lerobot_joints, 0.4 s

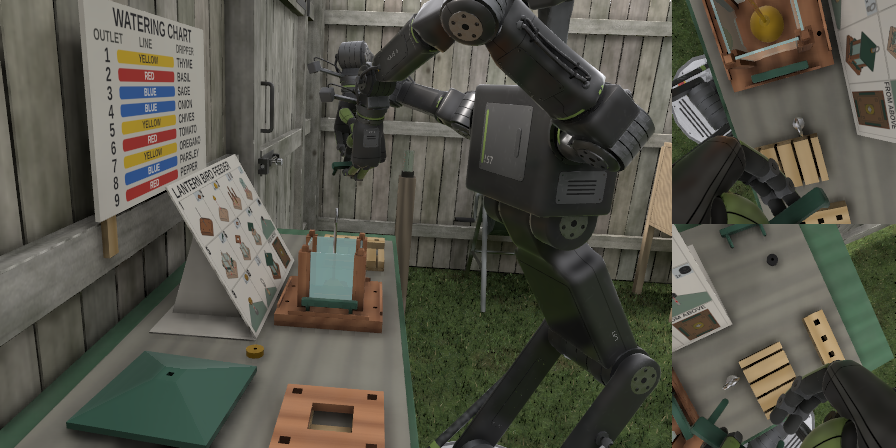R joints 119 72 -96 122 114 -97 137, 347 -240 1123, -7 70 -71, 9 -71 -70, 26, tips 15 26 125, 23 67 125, 6 67 125, -10 40 66, -22 39 60. L joints 127 -3 -114 96 133 -45 172, 370 -193 1091, 3 -85 -52, 5 -52 85, 10, tips 16 -33 124, 23 -58 125, 6 -58 125, -10 -43 56, -22 -41 51. Torso joints 449. Base. Camera 722 936 1271, -27 -93 -26, -96 27 4
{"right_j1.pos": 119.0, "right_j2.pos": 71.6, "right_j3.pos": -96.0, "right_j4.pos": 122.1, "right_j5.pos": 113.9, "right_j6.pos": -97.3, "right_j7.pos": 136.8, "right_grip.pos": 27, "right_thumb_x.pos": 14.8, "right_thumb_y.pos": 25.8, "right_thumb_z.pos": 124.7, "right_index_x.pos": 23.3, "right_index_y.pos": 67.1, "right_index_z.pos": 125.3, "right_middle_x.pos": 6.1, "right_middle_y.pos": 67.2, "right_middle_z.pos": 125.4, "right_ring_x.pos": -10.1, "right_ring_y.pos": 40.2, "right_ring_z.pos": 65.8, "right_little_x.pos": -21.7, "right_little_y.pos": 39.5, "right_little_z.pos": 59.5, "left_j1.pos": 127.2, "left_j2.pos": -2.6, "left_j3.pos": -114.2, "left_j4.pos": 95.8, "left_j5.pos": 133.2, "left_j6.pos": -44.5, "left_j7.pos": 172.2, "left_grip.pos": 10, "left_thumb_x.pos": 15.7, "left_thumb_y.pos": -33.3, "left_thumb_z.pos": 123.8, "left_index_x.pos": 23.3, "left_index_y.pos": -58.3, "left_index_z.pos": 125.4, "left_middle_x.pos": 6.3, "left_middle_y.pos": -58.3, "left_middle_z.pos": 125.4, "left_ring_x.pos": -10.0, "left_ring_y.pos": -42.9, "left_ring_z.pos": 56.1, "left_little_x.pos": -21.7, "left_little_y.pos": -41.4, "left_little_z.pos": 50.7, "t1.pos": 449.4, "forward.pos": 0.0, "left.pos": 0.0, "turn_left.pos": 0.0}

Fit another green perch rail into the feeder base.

{"right_j1.pos": 118.6, "right_j2.pos": 76.3, "right_j3.pos": -100.4, "right_j4.pos": 112.7, "right_j5.pos": 101.6, "right_j6.pos": -98.1, "right_j7.pos": 106.9, "right_grip.pos": 28, "right_thumb_x.pos": 14.9, "right_thumb_y.pos": 25.4, "right_thumb_z.pos": 124.7, "right_index_x.pos": 23.2, "right_index_y.pos": 67.3, "right_index_z.pos": 125.2, "right_middle_x.pos": 6.1, "right_middle_y.pos": 67.1, "right_middle_z.pos": 125.4, "right_ring_x.pos": -10.2, "right_ring_y.pos": 40.1, "right_ring_z.pos": 65.8, "right_little_x.pos": -21.5, "right_little_y.pos": 39.5, "right_little_z.pos": 59.6, "left_j1.pos": 127.3, "left_j2.pos": -2.5, "left_j3.pos": -114.1, "left_j4.pos": 95.8, "left_j5.pos": 133.3, "left_j6.pos": -44.6, "left_j7.pos": 172.2, "left_grip.pos": 0, "left_thumb_x.pos": 16.7, "left_thumb_y.pos": -46.3, "left_thumb_z.pos": 119.8, "left_index_x.pos": 22.3, "left_index_y.pos": -50.3, "left_index_z.pos": 122.4, "left_middle_x.pos": 5.6, "left_middle_y.pos": -51.6, "left_middle_z.pos": 121.9, "left_ring_x.pos": -10.4, "left_ring_y.pos": -42.4, "left_ring_z.pos": 56.0, "left_little_x.pos": -21.1, "left_little_y.pos": -40.6, "left_little_z.pos": 51.2, "t1.pos": 448.7, "forward.pos": 0.1, "left.pos": 0.2, "turn_left.pos": 0.0}
